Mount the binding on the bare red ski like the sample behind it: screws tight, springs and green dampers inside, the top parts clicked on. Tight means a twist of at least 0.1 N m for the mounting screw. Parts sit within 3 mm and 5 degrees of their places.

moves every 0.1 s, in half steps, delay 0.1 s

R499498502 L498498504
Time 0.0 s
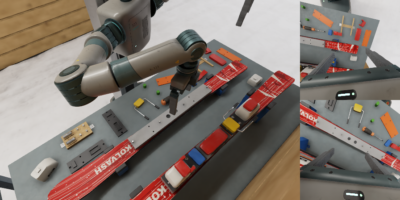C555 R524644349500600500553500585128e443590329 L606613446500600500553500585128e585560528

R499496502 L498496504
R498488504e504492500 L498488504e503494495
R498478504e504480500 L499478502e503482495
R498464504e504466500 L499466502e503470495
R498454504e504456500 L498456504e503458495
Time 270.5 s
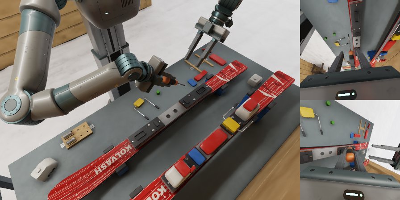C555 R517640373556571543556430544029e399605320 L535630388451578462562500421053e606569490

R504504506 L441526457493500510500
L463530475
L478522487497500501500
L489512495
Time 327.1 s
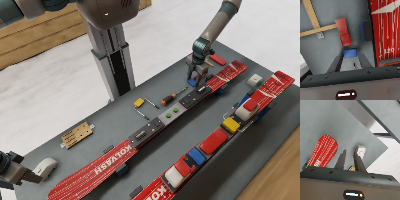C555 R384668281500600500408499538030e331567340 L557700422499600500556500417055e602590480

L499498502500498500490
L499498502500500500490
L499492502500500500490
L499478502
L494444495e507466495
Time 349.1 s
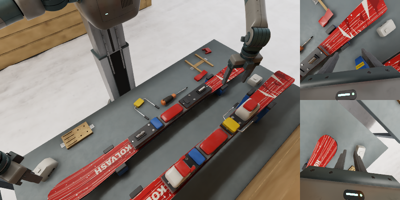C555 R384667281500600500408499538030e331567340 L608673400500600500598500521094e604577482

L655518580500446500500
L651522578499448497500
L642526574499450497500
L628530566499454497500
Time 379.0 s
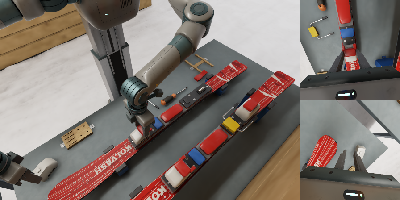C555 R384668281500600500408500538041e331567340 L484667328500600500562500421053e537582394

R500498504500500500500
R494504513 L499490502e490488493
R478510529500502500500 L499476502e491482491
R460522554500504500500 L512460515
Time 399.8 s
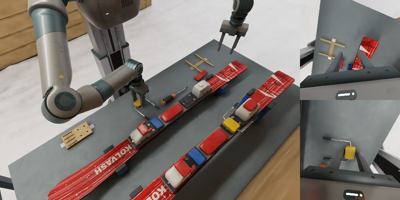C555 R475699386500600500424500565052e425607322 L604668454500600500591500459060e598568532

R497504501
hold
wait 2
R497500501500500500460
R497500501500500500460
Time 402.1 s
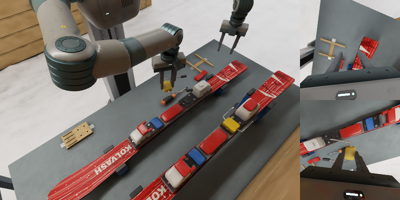C555 R519652376499600501405499470039e458563325 L604668454500600500591500459060e598568532

R608578476499440497500
R567602482499454497500e548568538
R532600489e528562525
R512578495
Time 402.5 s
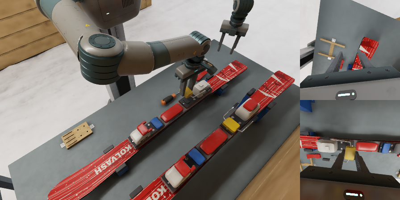C555 R536662372499600501418499443039e466569330 L604668454500600500591500459060e598568532

R501550498499496497500
R498526499
R496512500
R496506500
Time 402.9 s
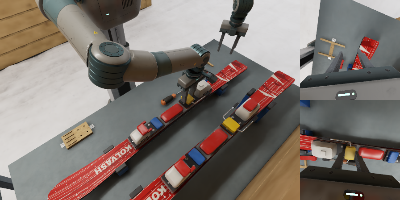C555 R538672371500600500421500438039e468575332 L604668454500600500591500459060e598568533

R497502501
hold
hold
hold
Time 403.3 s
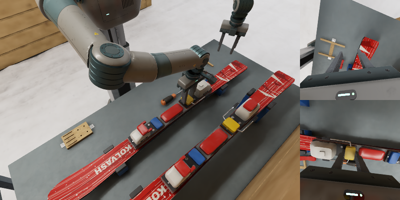C555 R538673371500600500421500438039e468576332 L604668454500600500591500459060e598568533

R496500498
R496502498498498499500
R496504498
R497506501
R497508501
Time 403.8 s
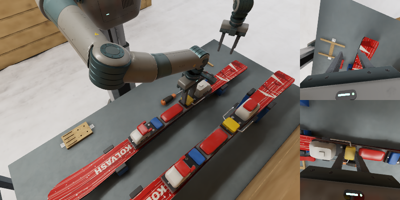C555 R538674371500600500422500438039e468576332 L604668454500600500591500459060e598568533

R497508501
R497506501
R497506501
hold
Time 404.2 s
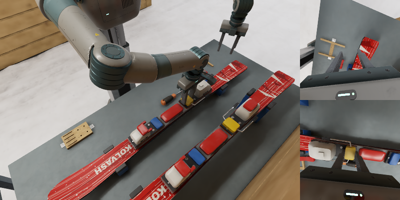C555 R538675371500600500422500438039e468577333 L604668454500600500591500459060e598568533

hold
R498504499
R501502498
R502502501
R501502503
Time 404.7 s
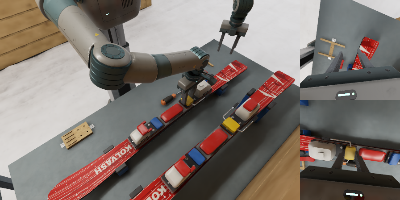C555 R538675371500600500422500438039e468577333 L604668454500600500591500459060e598568533

R496502507
R494502508
R490502506
R490502502
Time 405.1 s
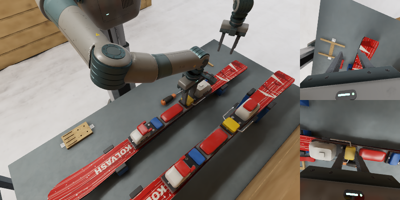C555 R538675371500600499422500438039e468577333 L604668454500600500591500459060e598568533

R490504497
R494500495
R496498494
R499498493
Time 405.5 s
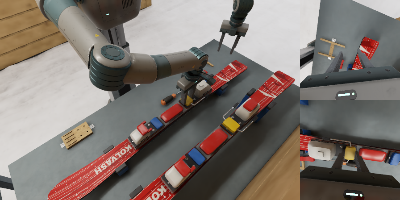C555 R538675371501600500422500438039e468578332 L604668454500600500591500459060e598568533

R501498494
R504498497
R503498499
R504500502
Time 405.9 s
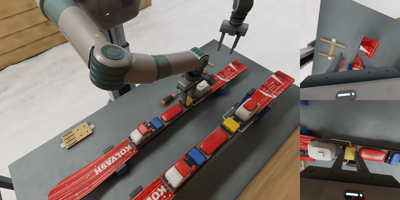C555 R538675371500600500422500438039e468578333 L604668454500600500591500459060e598568533

R500500500
R498500499
R496500498
hold
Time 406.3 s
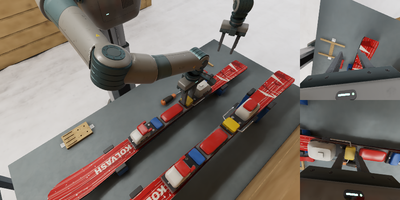C555 R538676371500600500422500438039e468578333 L604668454500600500591500459060e598568533

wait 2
R498506499
R497516501
R497524501
R497530501
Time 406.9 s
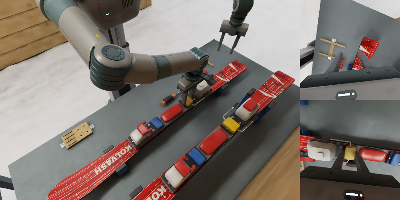C555 R538676371500600500422500438039e468579333 L604667454500600500591500459060e598568533

R498534499
R498536499
R498538499
R496536498
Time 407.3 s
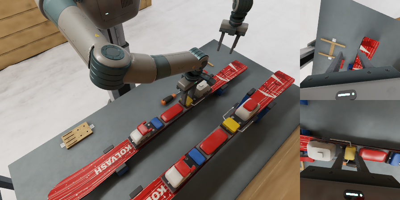C555 R538676371500600500422500438039e468579333 L603667454500600500591500459060e598568532

R496528498
R496516498
R496508498
R497500501
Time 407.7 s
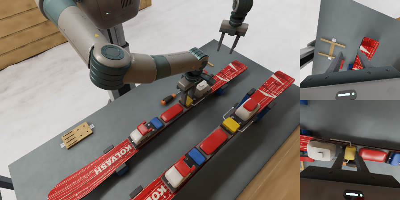C555 R538676371500600500422500438039e468579333 L604668454500600500591500459060e598568532

R497496501
R497494501
R498492499
hold
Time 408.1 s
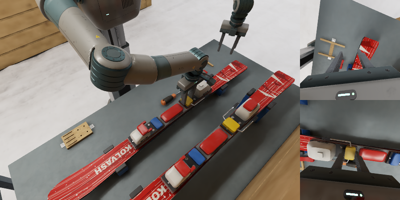C555 R538676371500600500422500438039e468579333 L604668454500600500591500459060e598568533

hold
R498492499500500500511 L497498501500500500490
hold
hold
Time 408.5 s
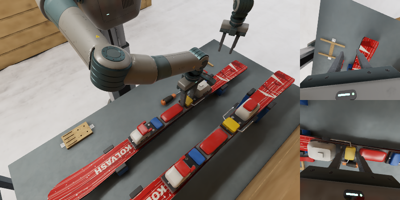C555 R538675371500600500422500438050e468578333 L604668454500600500591500459050e598568533

hold
R496492503 L486500493500504500500e506496483
R496474503 L465504480500510500500
R485452495 L436512463500520500500
R463432479e470448471 L407524444500530500500
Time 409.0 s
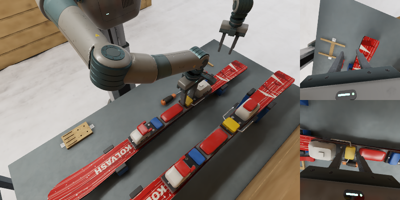C555 R538673371500600500422500438050e467576332 L601668452500600500590500456050e599568530

R434426458 L385534431500540500500
R401432439 L372542425500544500500
R378450423 L374550425500544500500e524538378
R363468416 L384560433498542499500
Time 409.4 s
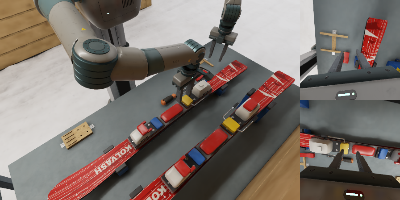C555 R530663366500600499422500438050e459569326 L586673443500600500580500440050e602571518

R364488418 L406562446498536499500
R372508425 L435562465500530500500
R396524439e397506468 L462550481499520502500
R426538456e428516482 L484536492e498520472
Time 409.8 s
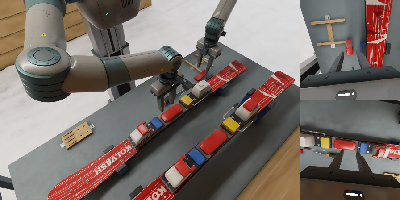C555 R508660352501600500422500438050e436565315 L570683433500600501565500424050e604579501

R457540474e460520491 L494520499
R478530491e487516498 L498510499
R490520497
R496512500 L497502501
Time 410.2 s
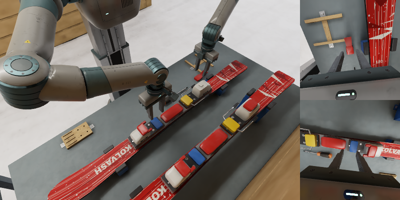C555 R499666346500600500422500438050e427568313 L568689432500600500561500421050e604582498

hold
hold
hold
hold
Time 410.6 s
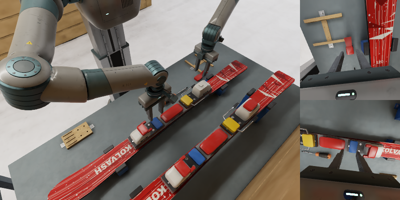C555 R498668346500600500422500438050e427568313 L568689432500600500561500421050e604582498

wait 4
L494508499
L492520498
L492534498
L496542500
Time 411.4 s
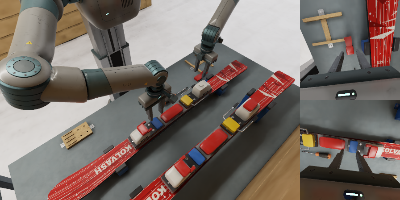C555 R498668346500600500422500438050e427568313 L567691431499600500561500421050e604582497

L497544501
L497540501
L497530501
L497516501
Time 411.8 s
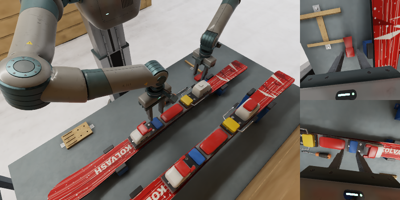C555 R499668346500600500422500438050e427568313 L567698431499600500561500421050e603587495

L497508501
hold
hold
hold
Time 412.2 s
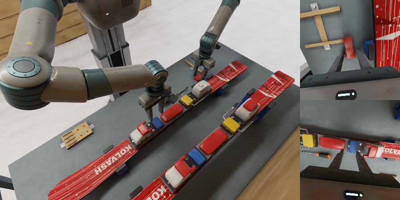C555 R498668346500600500422500438050e427568313 L567700431500600500561500421050e603588495

L500498500501500498460
L499498502501500498460
L497498501500500500460
L497498501500500500490
R496496500 L497496501500500500490
R491474496 L497488501500500500490
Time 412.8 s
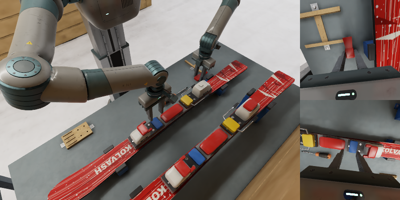C555 R498668346500600500422500438050e427568313 L567700431500600500561500421035e603588494

R485452490 L498474499
R476440486 L497438496
R471448483 L495404488e511448501
R478468487 L488370470
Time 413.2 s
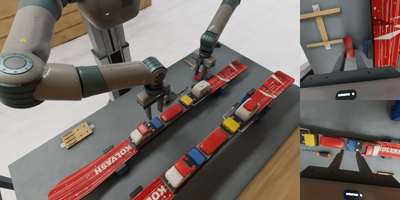C555 R496661344500600500422500438050e422563312 L567694431500600500561500421035e604584496

R487490491 L483356449
R494502495 L479356422
R496506498 L475368398
L468388376
